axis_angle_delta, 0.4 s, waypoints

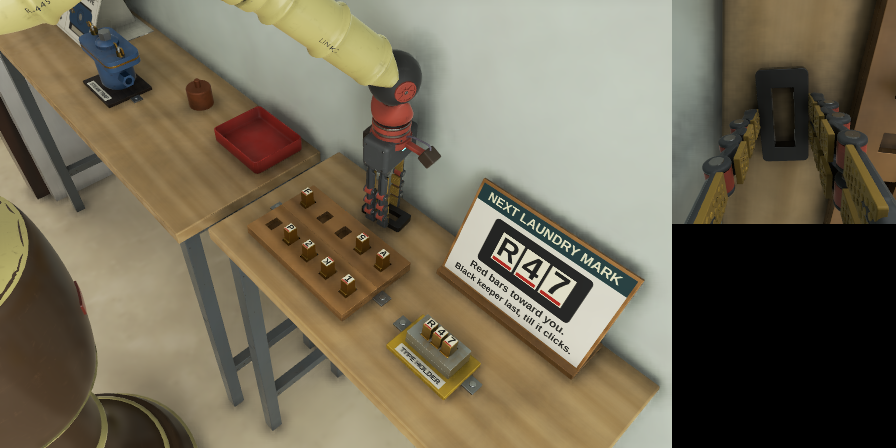R 757 -92 26, 1 -1 -100, -92 -39 -1, 43. Camera 330 -718 801, 31 60 -74, 89 -46 0

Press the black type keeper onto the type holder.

position: 0.1 -0.1 2.3; rotation: -0.03 0.99 -0.13 0.1; gripper: 2.8
